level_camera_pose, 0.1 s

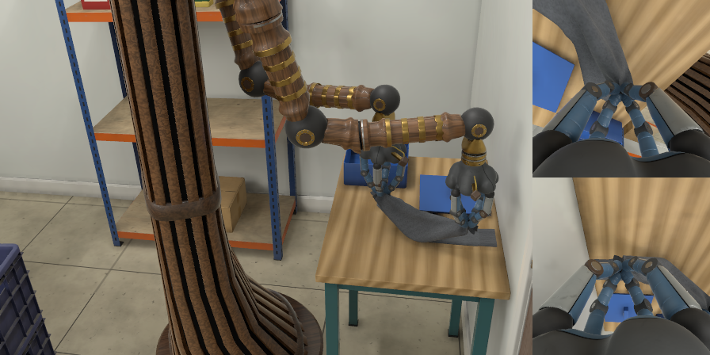R 479 945 1342, 3 100 -1, -54 2 84, 0, tips 0 -10 179, 13 1 178, -1 10 178, -12 2 179. L 276 944 1524, -1 100 0, -41 0 -91, 1, tips 0 11 180, 12 -3 179, 1 -10 179, -12 -2 179. Base. Camera 1054, -3 50 86, 100 7 0
R620736585503600499446502584000t500500500i500500500m500500500r500500500 L569736631499600500459500409001t500500500i500500500m500500500r500500500 B500500500

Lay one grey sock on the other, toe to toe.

R624742590509600498446507584000t500524484i467499477m500468476r533498476 L573742636500600500459500409000t500475483i467503475m500533475r535501475
